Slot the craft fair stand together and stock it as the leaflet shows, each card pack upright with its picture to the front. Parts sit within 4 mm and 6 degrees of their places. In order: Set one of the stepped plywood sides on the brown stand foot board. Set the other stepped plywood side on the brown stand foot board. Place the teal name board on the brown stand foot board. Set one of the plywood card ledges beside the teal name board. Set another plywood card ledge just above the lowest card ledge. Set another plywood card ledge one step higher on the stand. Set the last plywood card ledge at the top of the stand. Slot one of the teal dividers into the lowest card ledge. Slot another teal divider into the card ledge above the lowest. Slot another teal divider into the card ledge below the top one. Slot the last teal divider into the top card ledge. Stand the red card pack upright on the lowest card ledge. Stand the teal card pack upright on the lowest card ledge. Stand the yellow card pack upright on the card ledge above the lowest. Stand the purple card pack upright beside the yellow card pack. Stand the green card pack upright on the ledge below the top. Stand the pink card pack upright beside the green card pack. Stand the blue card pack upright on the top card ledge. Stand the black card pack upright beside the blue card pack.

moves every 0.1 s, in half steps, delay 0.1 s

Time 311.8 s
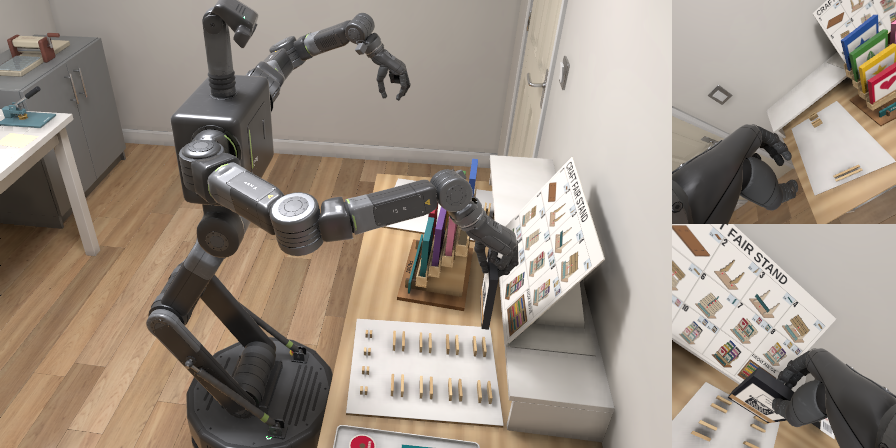C535 R576705508501600500599499483010t515534625i524560625m506559626r490542556l478542551e474670497 L540691700500600500402500520028t515475624i523432625m506432625r490460566l479461559e458674747

R500406594500504500500
R499416592500504500500
R499428592500504500500
R500442594500506500500e526460542
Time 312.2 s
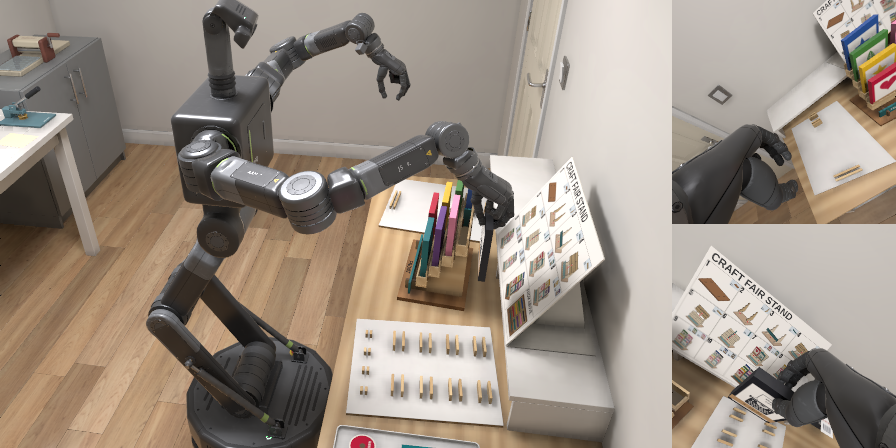C535 R576688527502600500598499479010t515534625i524560625m506559626r490542556l478542551e479662503 L540691700500600500402500520028t515475624i523432625m506432625r490460566l479461559e458675747

R500454597
R498468603500504500500
R499480609501506498500
R499488612501506498500
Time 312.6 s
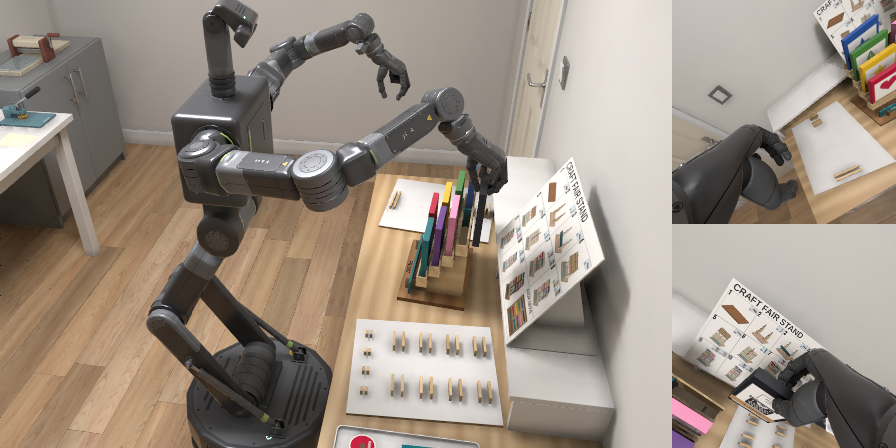C535 R576680547501600500597499476010t515534625i524560625m506559626r490542556l478542551e485655512 L540691701500600500402500520028t515475624i523432625m506432625r490460566l479461559e458675747

R500496614501506498500
R498510596500506500500e529490559
R498526563
R499528529
